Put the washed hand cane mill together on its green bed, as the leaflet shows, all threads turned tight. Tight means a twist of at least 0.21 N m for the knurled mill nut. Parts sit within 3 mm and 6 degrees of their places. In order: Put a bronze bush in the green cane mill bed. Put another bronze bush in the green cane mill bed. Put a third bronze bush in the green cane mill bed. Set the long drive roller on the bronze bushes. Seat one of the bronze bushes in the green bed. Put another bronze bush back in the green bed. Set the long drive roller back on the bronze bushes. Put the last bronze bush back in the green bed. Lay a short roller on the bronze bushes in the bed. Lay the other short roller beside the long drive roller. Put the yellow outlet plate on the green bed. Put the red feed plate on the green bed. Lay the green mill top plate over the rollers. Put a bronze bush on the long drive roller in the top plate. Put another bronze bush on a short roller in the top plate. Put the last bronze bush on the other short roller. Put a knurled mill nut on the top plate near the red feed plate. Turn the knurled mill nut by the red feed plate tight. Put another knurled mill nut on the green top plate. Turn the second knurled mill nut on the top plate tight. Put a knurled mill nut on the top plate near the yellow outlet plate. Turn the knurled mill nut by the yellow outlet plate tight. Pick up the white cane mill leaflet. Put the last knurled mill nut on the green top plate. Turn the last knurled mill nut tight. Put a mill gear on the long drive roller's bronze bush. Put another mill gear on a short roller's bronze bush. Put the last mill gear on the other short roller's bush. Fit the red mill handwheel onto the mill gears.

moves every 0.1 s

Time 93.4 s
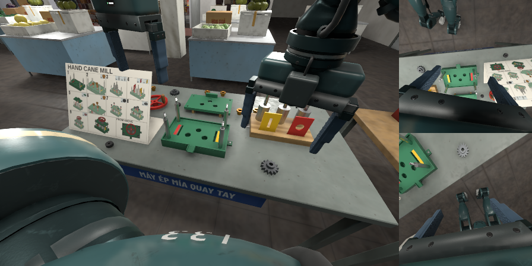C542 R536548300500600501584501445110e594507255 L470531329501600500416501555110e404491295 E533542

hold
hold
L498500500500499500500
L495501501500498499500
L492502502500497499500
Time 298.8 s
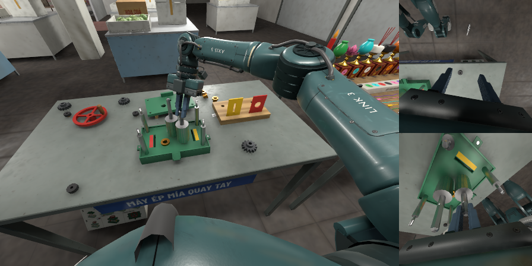C545 R483584355481593468588501452013e548531321 L393559275500600500400500503060e366536213 E488545

R500500500
hold
hold
R501501500
R501501500500501501506
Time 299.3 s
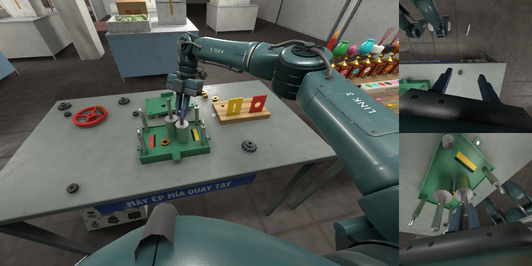C545 R483584355481593468588501453013e548531321 L393559275500600500400500503060e366536213 E488545

hold
R500504499500500500510
hold
hold
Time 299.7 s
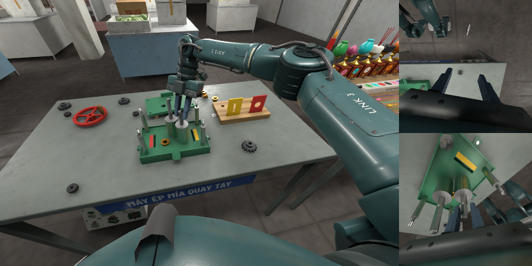C545 R483585355481593468588501452023e549532321 L393559275500600500400500503060e366536213 E488545

hold
hold
R500500500500500500490
hold
hold
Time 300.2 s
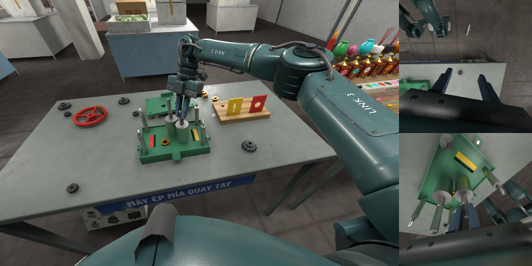C545 R483585355481593468588502452013e549532321 L393559275500600500400500503060e366536213 E488545

R500500500500500500504
hold
hold
hold
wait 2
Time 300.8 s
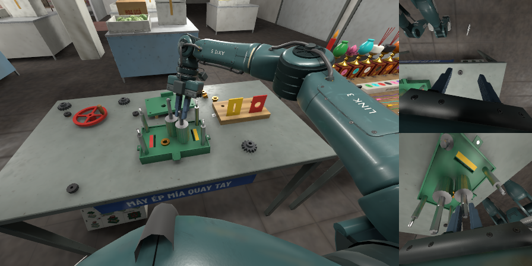C545 R483585355481593468588502452017e549532321 L393558275500600500400500503060e366536213 E488545

R500500500500500500505
hold
R500500500500500500506
hold
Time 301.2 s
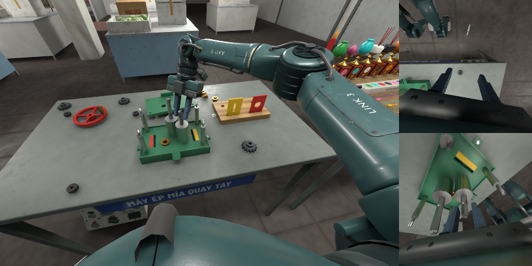C545 R483585355481593468588502452028e549532321 L393558275500600500400500503060e366536213 E488545

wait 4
R500501501
hold
hold
hold
R500490500 L500509497
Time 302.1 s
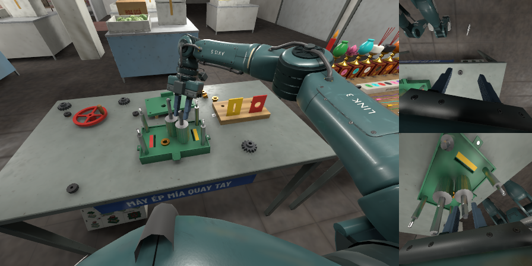C545 R483585355481593468588502452028e548532321 L393558275500600500400500503060e366536213 E488545

R500478500500500500509 L500521494500500501497
R503463498501500499500 L499537489
R509454496501500499521 L499549486500501502500
R522455489502500499500e527471496 L499556484
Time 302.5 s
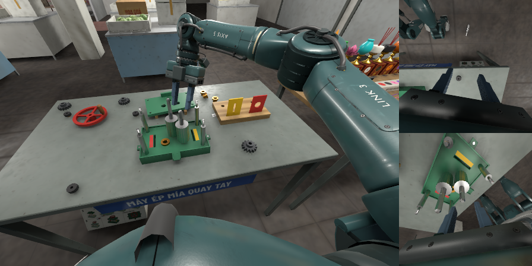C545 R485571354482593469588501452046e550525321 L393574271498600499400498503057e367538204 E488545

R535464482503500498500 L499558484501500502497
R546480476503500497500 L499559483501500502500e507501476
R552493472503500498500 L499559483500501502500
R553500471503500498500 L499558484500501502500
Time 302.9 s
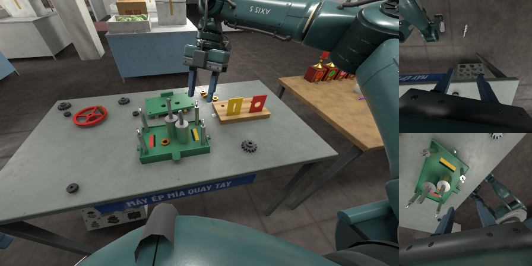C545 R503561345484595474588501452050e573517317 L392599264495600500400495504054e370537194 E488545

R555501470503500498500e559496478 L499559483501500503496
R554501470503500497500e533497487 L499559483501500503500e499500502
R554501471503500497500e552504471 L499558483e496504510
R555502470503500498500e553508466 L498559484500501502500e494506517
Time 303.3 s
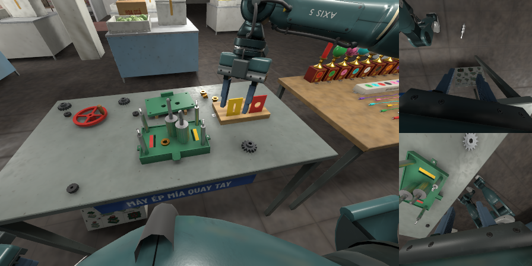C545 R526561332488597479588501452050e597517306 L392626257492600500400492504050e370537195 E488545

R555501470503500498500e549511463 L499558484500501503497
R555501470503500498500e545514459 L499559483500500503500
R555500471503499498500 L498559483501500502500
R555500470503499497500 L498558484501501502500
